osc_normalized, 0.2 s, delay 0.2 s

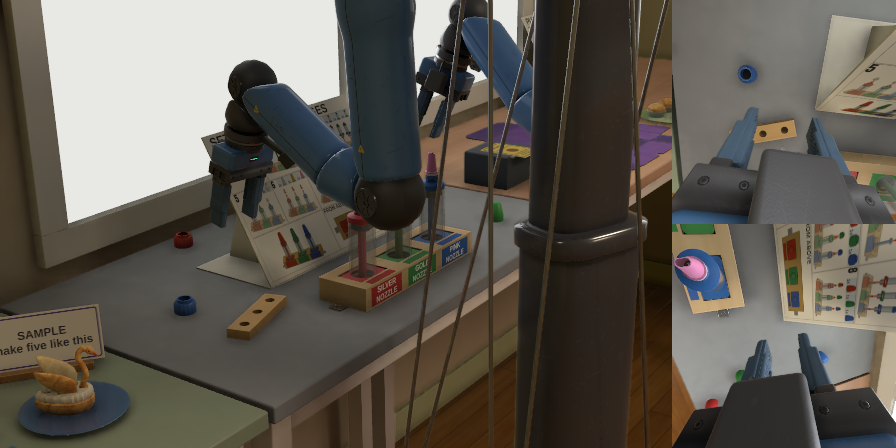R 468 -156 1078, 25 26 -93, 84 42 34, 34. L 374 291 1018, 21 11 -97, 31 -95 -4, 59. Base. Camera -1122 954 1554, 82 -47 -33, -50 -86 -3

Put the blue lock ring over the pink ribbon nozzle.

[0.000, 0.000, 0.000, 0.000, 0.000, 0.000, 0.28, 0.028, 0.180, -0.255, 0.057, -0.132, 0.384, -0.26, 0.000, 0.000, 0.000]
